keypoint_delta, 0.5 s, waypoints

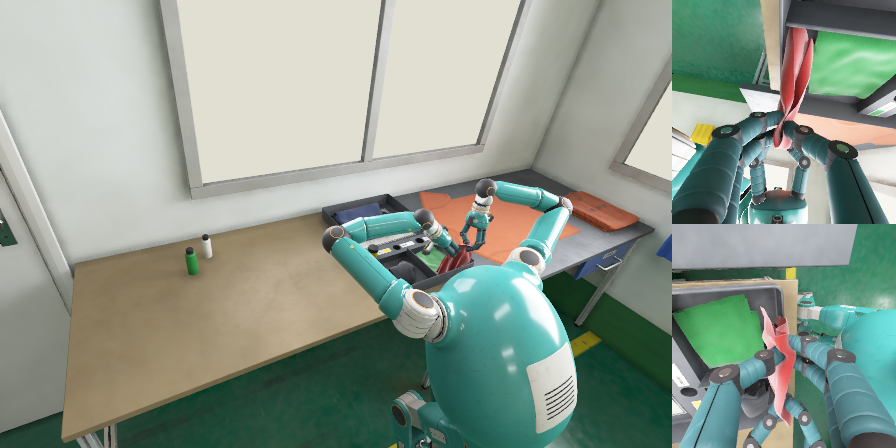R 577 788 1089, -5 98 -20, 49 -15 -86, 0, tips 0 -5 142, 12 6 145, -12 7 145. L 496 781 1051, 67 70 25, -47 13 87, 0, tips 0 6 143, 12 -8 145, -12 -9 146. Base. Camera 1727, 5 55 83, 100 -8 0

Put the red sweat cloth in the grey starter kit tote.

R456561576523493461522485462t500516491i500486494m500486494 L462557574510503465509495467t500484491i500515493m500517492 B500500500
